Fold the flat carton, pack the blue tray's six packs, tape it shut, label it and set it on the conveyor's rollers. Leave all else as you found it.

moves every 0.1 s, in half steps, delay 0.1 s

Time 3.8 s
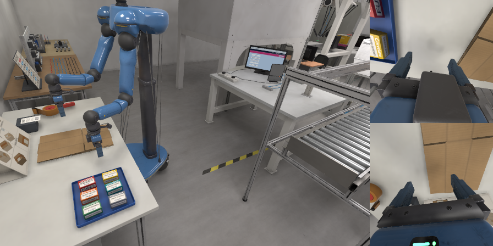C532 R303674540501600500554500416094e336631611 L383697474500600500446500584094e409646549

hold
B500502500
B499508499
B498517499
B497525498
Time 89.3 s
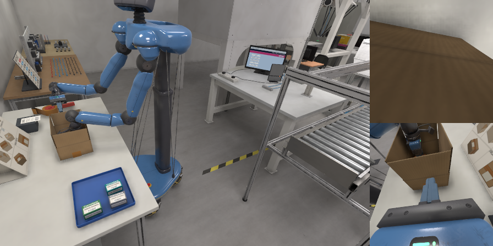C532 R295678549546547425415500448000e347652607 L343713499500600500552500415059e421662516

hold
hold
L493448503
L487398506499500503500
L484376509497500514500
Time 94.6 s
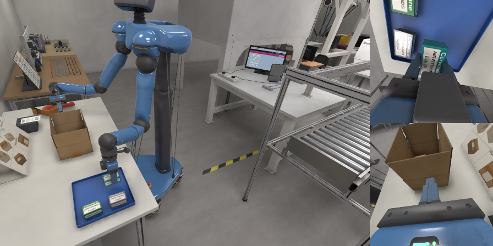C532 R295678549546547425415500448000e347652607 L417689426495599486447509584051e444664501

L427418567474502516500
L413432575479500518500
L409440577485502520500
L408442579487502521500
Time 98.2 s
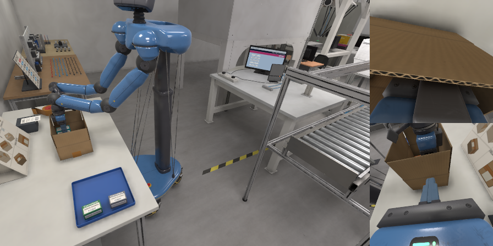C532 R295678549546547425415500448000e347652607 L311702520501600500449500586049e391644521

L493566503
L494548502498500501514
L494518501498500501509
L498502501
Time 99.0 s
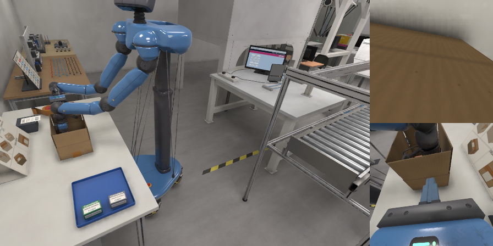C532 R295678549546547425415500448000e347652607 L310713520500600499448500586059e389643522

hold
hold
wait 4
L507446497
L513392494
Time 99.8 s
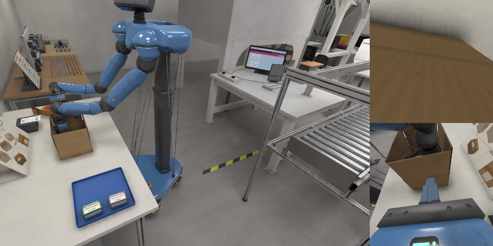C532 R295678549546547425415500448000e347652607 L310712520500600499449501586059e391644522

L517370493
L517368493501500502500
L516370491500500515500
L516378487498500531500
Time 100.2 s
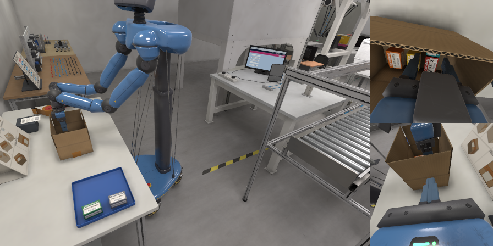C532 R295678549546547425415500448000e347652607 L313683519497600500449498586059e393646521

L532396464495500539500
L553412437492500543500
L569446413490500533500
L577480397488498518500
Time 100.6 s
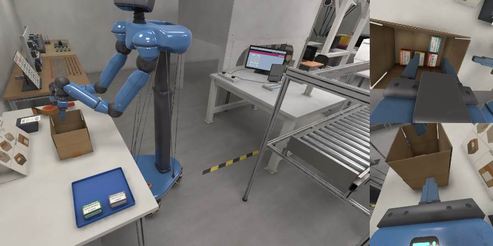C532 R295678549546547425415500448000e347652607 L324661506465594495451486586059e407655517

L579498391488498507500
L581500391486498504500
L581500391486496502500
L581502391487496499514
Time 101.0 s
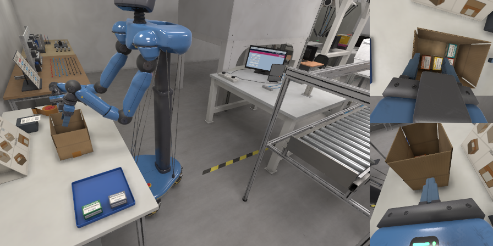C532 R295678549546547425415500448000e347652607 L339661485461591487450491586059e420661511

L581506391487496495500
L581510391487496490500
L581518391490496487500
L581526391494496485500
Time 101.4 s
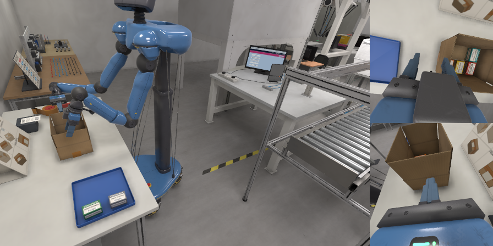C532 R295678549546547425415500448000e347652607 L358663458466591478448502585073e427662506

L579530391496498482500
L580532393498498481500
L580532393503498481500
L580532393505498482500
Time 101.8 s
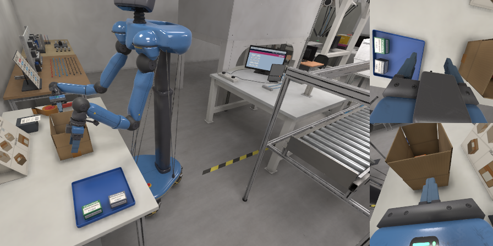C532 R295678549546547425415500448000e347652607 L372669438477594477447508585073e430661497

L580530393509498481500
L580532393512498482500
L580532393518498481500
L580532393522498481500
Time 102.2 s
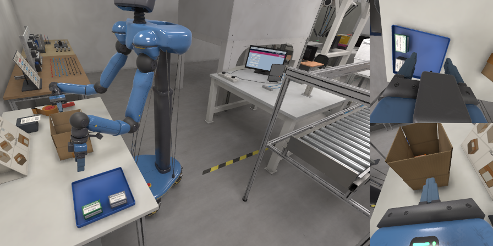C532 R295678549546547425415500448000e347652607 L389676415490598485448508585073e430655482

L578536394522500486500
L574546400518500490500
L556564428
L532582462502500499500
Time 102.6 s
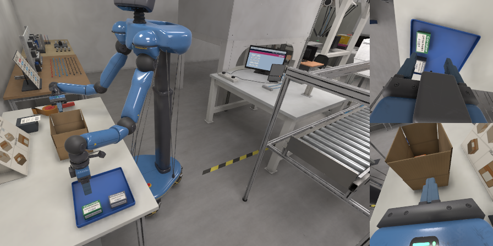C532 R295678549546547425415500448000e347652607 L404686392500600500448500585073e432644465

L513562485
L503524497
L500504500
hold
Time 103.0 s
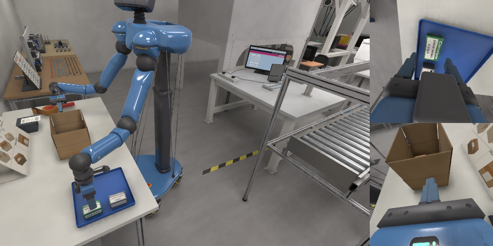C532 R295678549546547425415500448000e347652607 L407696389499600500448499585073e432644465

hold
hold
L500522500
L500544500
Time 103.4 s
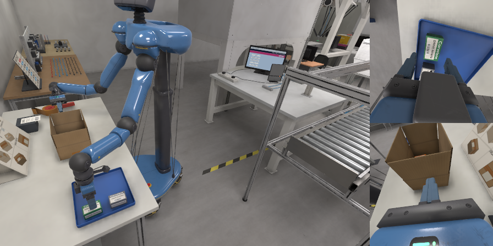C532 R295678549546547425415500448000e347652607 L407698389499600500448500585073e432644465

L499552503500498500500
L498550501
L498550501
L498546501500500500468
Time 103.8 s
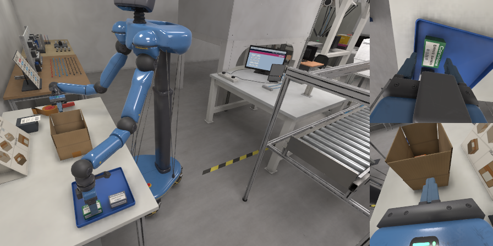C532 R295678549546547425415500448000e347652607 L407708389500600500447500585073e432644465

L501528502
hold
hold
hold
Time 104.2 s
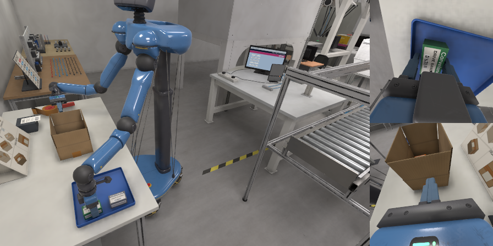C532 R295678549546547425415500448000e347652607 L407713390500600500447499585050e432644465

hold
L500492500
L500456500
L497414503500500500490
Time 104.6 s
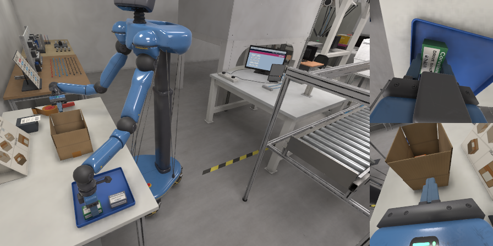C532 R295678549546547425415500448000e347652607 L407712390500600500447499585048e432644465

L487388516
L474384535500500500500
L455402561496500502500
L437426586491500504500
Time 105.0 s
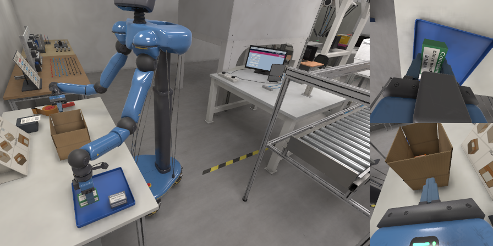C532 R295678549546547425415500448000e347652607 L403688395499600499447501585048e431648470

L428444599482500510500
L425450603474502516500
L425452603476502519500
L425454603481500521500
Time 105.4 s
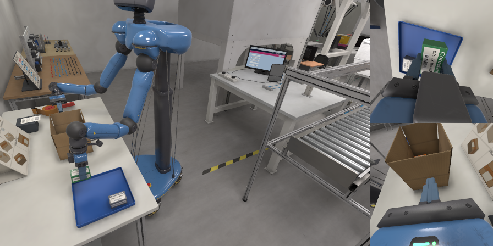C532 R295678549546547425415500448000e347652607 L387676416490598483447509584048e429658488

L425454603487502521500
L423454603490502522500
L423454603494502522500
L423456603496504521500
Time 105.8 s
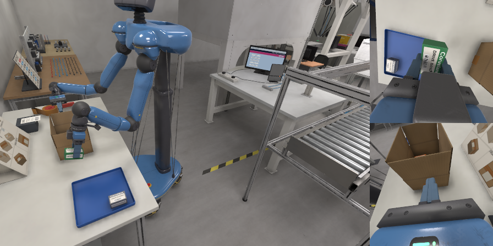C532 R295678549546547425415500448000e347652607 L371666439475593473446509584048e429662500

L421462604502504519500
L420472607505504517500
L418482608510504513500
L419492609513506510500
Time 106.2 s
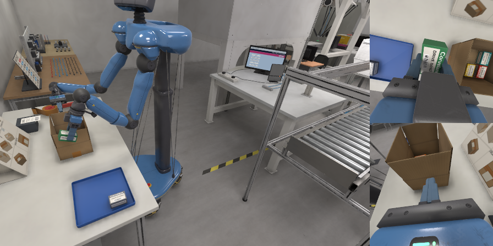C532 R295678549546547425415500448000e347652607 L352658465462589476448500585048e424662507

L417498610516506506500
L419498609516504502500
L417498610515504500500
L417500610514504498500
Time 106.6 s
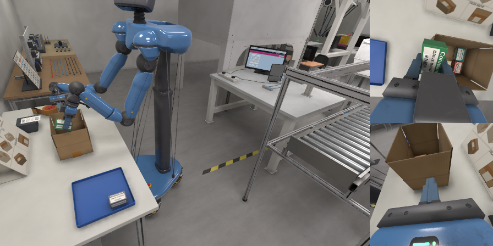C532 R295678549546547425415500448000e347652607 L335658488459591487451490586048e415659512

L422500606513502494500
L430498596512502493500
L458498560
L485498522
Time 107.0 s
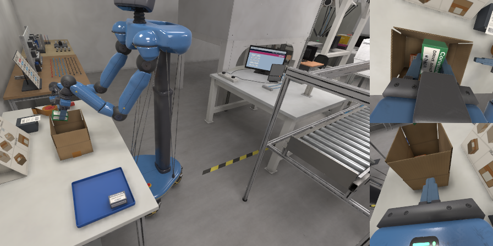C532 R295678549546547425415500448000e347652607 L322658507463593495451486586048e404654517

hold
hold
L507502501
L512512503502500499500
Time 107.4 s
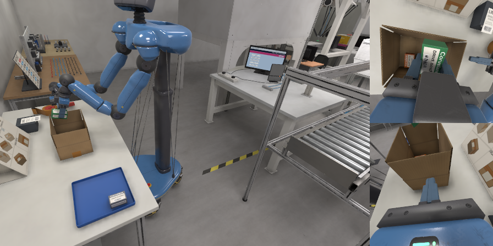C532 R295678549546547425415500448000e347652607 L321658508463593495451485586048e405654518

L509534500502500490500
L503556497502500480500
L498578494503500468500
L492592492505500461500
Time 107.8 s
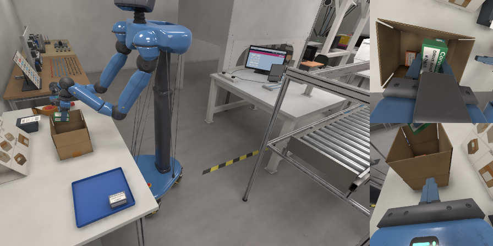C532 R295678549546547425415500448000e347652607 L323670507477597497449491586048e404654517

L491598493506500463500
L491598493504500470500
L493600494502500484500
L494598496500500496500
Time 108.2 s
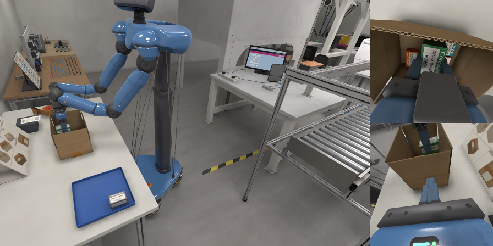C532 R295678549546547425415500448000e347652607 L320692506500600500448500586048e398650516

L497590497
L497578497
L495560498
L495542498499500503514
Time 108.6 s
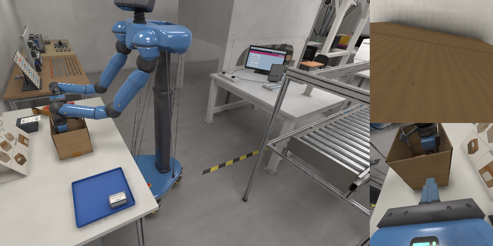C532 R295678549546547425415500448000e347652607 L320709505501600500448500586048e399650516

L497522499501500502510
hold
L500500500
hold
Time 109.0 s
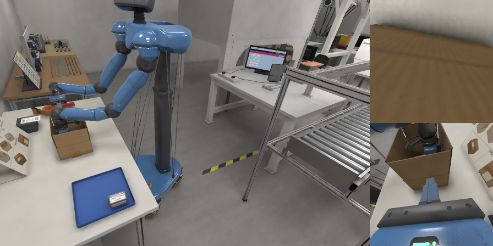C532 R295678549546547425415500448000e347652607 L319713505500600500448500586055e398650516

hold
hold
hold
L503446503
L506394504
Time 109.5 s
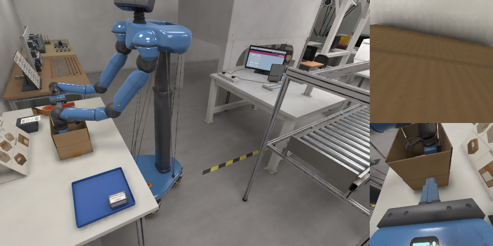C532 R295678549546547425415500448000e347652607 L320705505500600500448500586058e399650516

L507372506
L508372508499500503500
L505372507495500519500
L506380504494500537500
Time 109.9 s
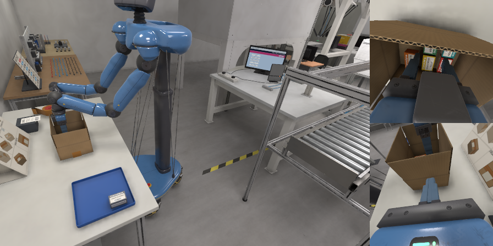C532 R295678549546547425415500448000e347652607 L321681507493600499448497586058e399651516

L527390486493500544500
L553404462491500543500
L576440439488500532500
L590476421488498518500
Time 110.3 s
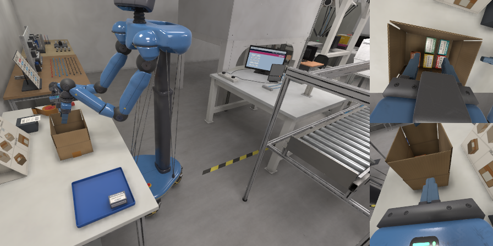C532 R295678549546547425415500448000e347652607 L331662499463593492451487586058e413658515

L597496412486498508500
L598500409484500503500
L598502409484500498500
L599504411483498496514
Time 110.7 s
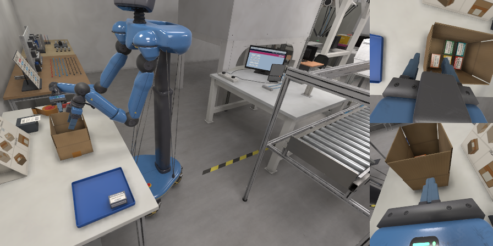C532 R295678549546547425415500448000e347652607 L354661477459589482451496587058e428664513

L599510411483498492500
L599516411486498489500
L599524411489498485500
L597528412492500482500
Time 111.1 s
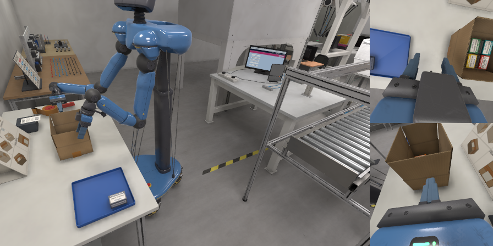C532 R295678549546547425415500448000e347652607 L372664460465590474451506587071e438666512

L595530413494500481500
L597530412496498480500
L598530414498500479500
L598532414500500480500
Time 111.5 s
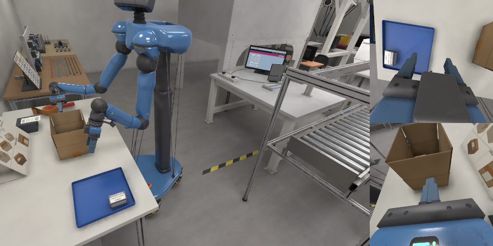C532 R295678549546547425415500448000e347652607 L395672439479594472453516587072e442666509

L597532412505500481500
L597530412507500482500
L597530412508502483500
L598530414511502484500
